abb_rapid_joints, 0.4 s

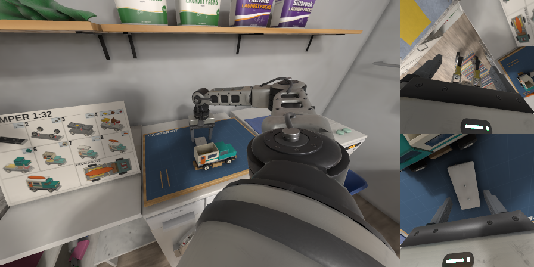R joints 73 89 -84 93 -91 79 51, 357 -519 64, -1 0 -100, 73 69 0, 74. L joints 133 21 -113 79 -51 94 -129, 457 102 345, 0 0 -100, 0 -100 0, 110. Torso joints 430. Base. Head -58 36. Camera 86 -74 469, 43 -69 -59, -85 -53 0
T_ROB_R: MoveAbsJ [73.3,88.8,-84.4,92.9,-90.8,79.3,50.7], vmax, fine, tool0;
T_ROB_R: g_MoveTo 74.0;
T_ROB_L: MoveAbsJ [132.7,21.4,-112.6,78.8,-50.9,94.0,-129.2], vmax, fine, tool0;
T_ROB_L: g_MoveTo 110.0;
Set_torso [429.9];
Set_base [0.0,0.0,0.0];
Set_head [-58.0,35.9];

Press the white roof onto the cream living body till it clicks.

T_ROB_R: MoveAbsJ [71.3,88.1,-85.6,92.1,-91.1,76.0,50.6], vmax, fine, tool0;
